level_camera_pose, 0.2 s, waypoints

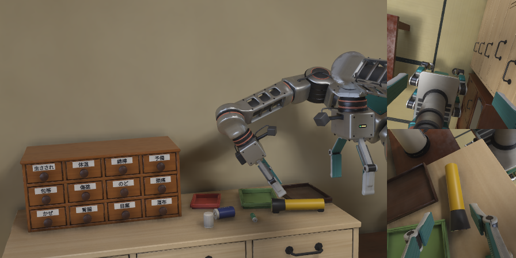R 242 486 1673, 55 83 10, 1 11 -99, 68. L 355 373 1266, 0 100 0, -21 0 98, 144. Camera 570, -1 18 98, 100 4 0
R561622668555583510501511401068 L589593567500600500479500598144

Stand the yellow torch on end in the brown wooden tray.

R559623666569572510497516401068
